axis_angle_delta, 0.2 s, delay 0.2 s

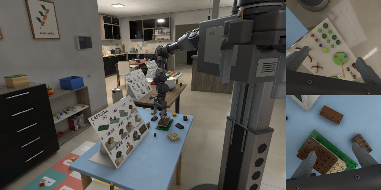R 269 -440 84, 18 4 -98, 23 -97 0, 83. L 410 418 537, 0 0 -100, 0 100 0, 110. Base. Camera 690 667 619, -25 -92 -30, -96 27 -3

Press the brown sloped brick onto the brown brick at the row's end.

right position: 6.4 0.6 -0.6; rotation: 0.00 -0.03 -1.00 29.2
left position: 0.1 0.0 0.0
base: 0.0 0.0 0.0
